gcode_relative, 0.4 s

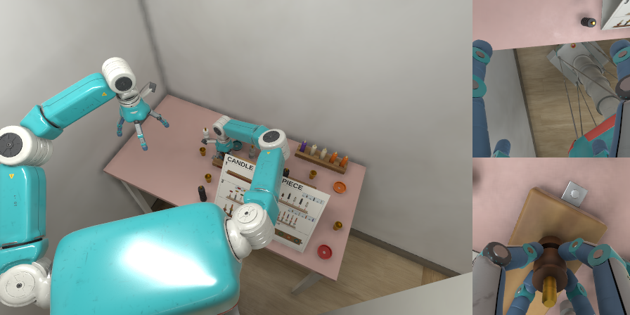R 534 -298 64, 0 0 -100, 52 -85 -1, 24, tips 0 -19 123, 18 0 123, 0 18 123, -20 0 123. L 419 -23 484, 0 0 -100, 0 -100 0, 126, tips 0 73 123, 73 0 123, 0 -73 123, -73 0 123. Base. Camera -189 -175 1177, 53 -13 -84, -24 -97 0

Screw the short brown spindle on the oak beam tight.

T1 G91 G1 X-0.1 Y0.8 Z0.9 A0.0 B0.0 C0.0 S33.6
T1 M100 (thumb) 0.0 -11.1 2.5
T1 M100 (index) 13.3 0.0 3.6
T1 M100 (middle) 0.0 13.3 3.7
T1 M100 (ring) -14.1 0.0 3.5
